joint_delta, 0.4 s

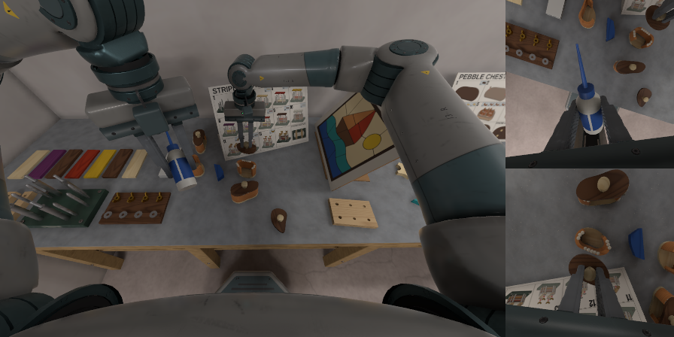R joints 98 11 -100 88 -82 82 -103, 612 26 123, 0 0 -100, 1 100 0, 20. L joints 106 38 -69 138 -59 100 133, 355 154 299, 0 0 -100, 46 -89 0, 37. Torso joints 740. Base. Head 0 52. Camera 132 1 578, 62 0 -79, 0 -100 0

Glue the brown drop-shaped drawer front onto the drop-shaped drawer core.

R502505491529498488523480 L500499500501499499502490 T501 B500500500
